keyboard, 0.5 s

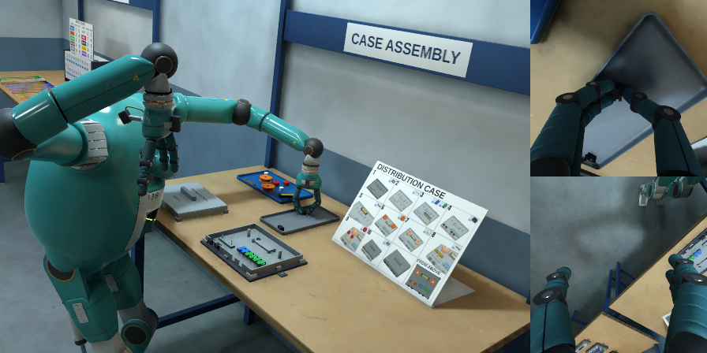R -187 398 1032, 1 100 0, 19 0 98, 126, tips 0 -75 146, 12 74 147, -12 74 147. L 217 758 1756, 1 100 1, 97 0 -25, 10, tips 0 14 147, 12 -14 147, -12 -14 148. Base. Camera 780, 3 34 94, 100 -9 0

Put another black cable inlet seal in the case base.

L> a3 r16 s5 q1 x10 thumb 0 -6 -4 index 0 5 -2 middle 0 5 -2
